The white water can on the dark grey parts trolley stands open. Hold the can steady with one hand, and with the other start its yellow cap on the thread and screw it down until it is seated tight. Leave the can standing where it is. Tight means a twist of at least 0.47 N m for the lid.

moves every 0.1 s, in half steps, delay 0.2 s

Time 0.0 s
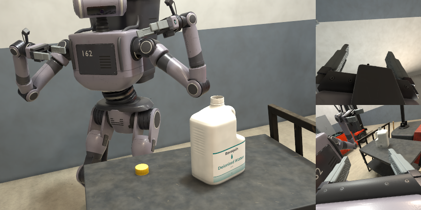C516 R385533590592512462461512409094e320586649 L484513557419511442554476420094e536579590

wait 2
L499500499
L496498496503502500500
L494498494e497496491
L492498491504504501500e493496487
L489498489507504502500e493494484
L487496487507506502500e496490484
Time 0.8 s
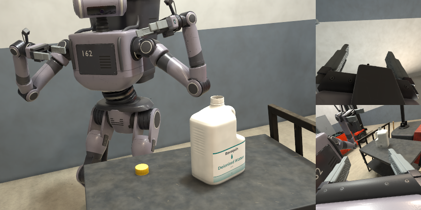C516 R385533590592512462461512409094e320586649 L483513556419512443554477419094e536578590

L485496484508506500500e496488482
L482498481511506500500e495486480
L481498480511506500500e493484479
L478498477513506499500e493482476
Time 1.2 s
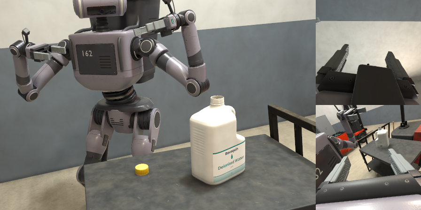C516 R385533590592512462461512409094e320586649 L481513553416514447550482415094e535576586

L475498474514506497500e492478474
L474498473514506497500e492476474
L471500473516504496500e492476474
L468502470517504495500e492472474
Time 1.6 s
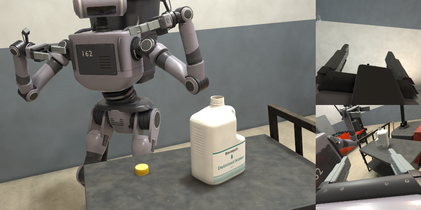C516 R385533590592512462461512409094e320586649 L476512548414520453546490412094e534572581

L468504467518502493500e492468474
L469506466520500492500e493468476
L471508464520498492500e493466479
L471512461520496489500e495464480
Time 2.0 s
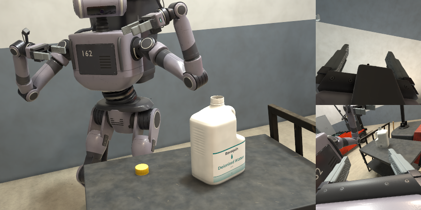C516 R385533590592512462461512409094e320586649 L469512541413529459543500410094e532566575

L475516460520494486500e496462482
L478518457520490486500e499460484
L484520457520486486500e497460486
L489524455521484485500e500456489
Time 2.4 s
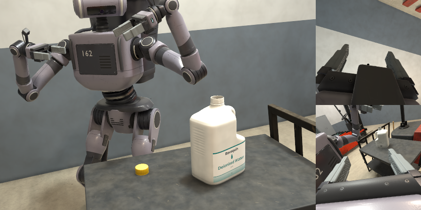C516 R385533590592512462461512409094e320586649 L463515533417542463545511411094e531558571

L497526453520482483500e499458490
L505528451520480483500e504456496
L514530451520476483500e503458497
L525530448519472482500e504460499
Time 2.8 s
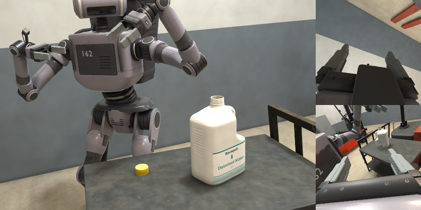C516 R385533590592512462461512409094e320586649 L460520523427557462556518419094e531549568

L532532450517472483500e507462502
L543532450516470485500e508466503
Re500498500 L552530453516468485500e510466507
L559530454516466485500e510468510
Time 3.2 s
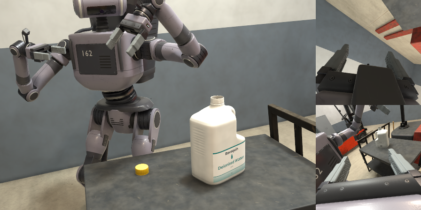C516 R385533590592512462461512409094e320586649 L464526512443572459573521435094e531540568

L566528459514466486500e510470510
L573528463512464486500e511472511
L578526466510464487500e511476511
L581524472511464489500e512478516
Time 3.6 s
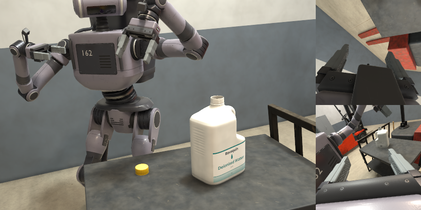C516 R385533590592512462461512409094e320586649 L477532502462582457588519457094e533533570

L585524476511464489500e512478516
L585522482510466490500e512482516
L584520486509468492500e511486511
L582520490509468492500e511490514
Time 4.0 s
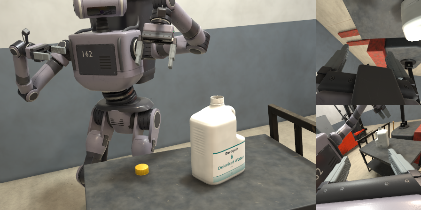C516 R385533590592512462461512409094e320586649 L495538496481588457598513484094e536528573

L578520494507470493500e511488514
L576516498507472493500e510492513
L572514500506474494500e510492513
L564514502506476494500e508494511
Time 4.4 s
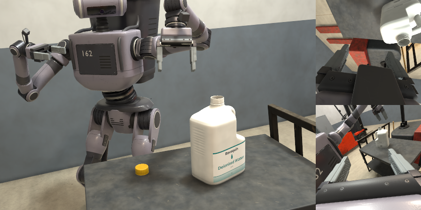C516 R385533590592512462461512409094e320586649 L512542494496592460599508508094e538525576

L558512505506478494500e507496510
L551512506504482496500e507498507
L545510506503484497500e507498507
L537508506503486497500e506498509
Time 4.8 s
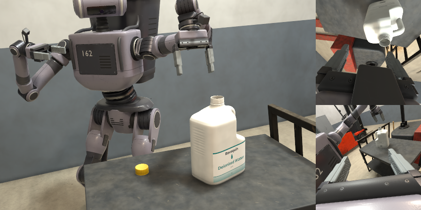C516 R385533590592512462461512409094e320586649 L526545495506593465596503526094e540524578

L527506505503490497500
L520504503503492497500
L513504502
hold
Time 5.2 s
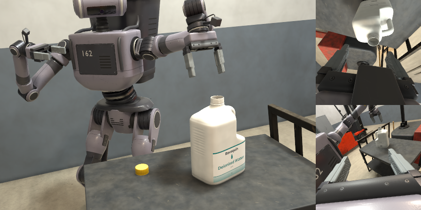C516 R385533590592512462461512409094e320586649 L535547496512594468593501536094e541524579

hold
L500502500500500500476
L504514496
L509530492
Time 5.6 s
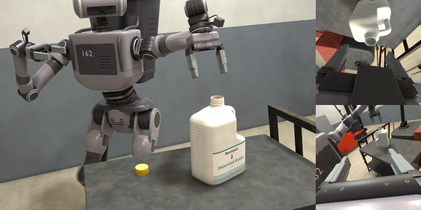C516 R385533590592512462461512409094e320586649 L536547496513594469592500538094e541524579

L513548487500502500500
L514560483
L514560483500502500500
L513556485
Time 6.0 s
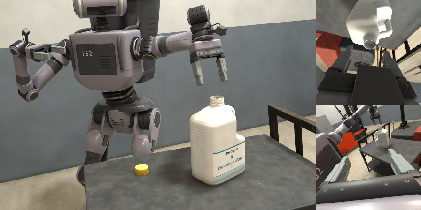C516 R385533590592512462461512409094e320586649 L538555494513594469593500537070e542526579

L509544486
L506534489
L503524492
L503516494
